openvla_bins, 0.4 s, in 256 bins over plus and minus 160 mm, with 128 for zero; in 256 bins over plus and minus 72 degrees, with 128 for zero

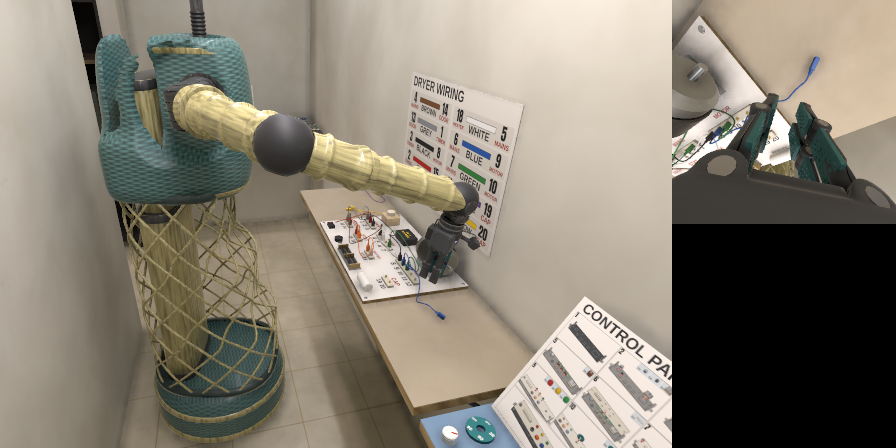R 264 130 1160, -18 83 53, -57 35 -74, 26. Base. Camera 1589, 3 -89 -45

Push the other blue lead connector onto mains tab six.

135 159 117 119 177 145 59 128 128 128
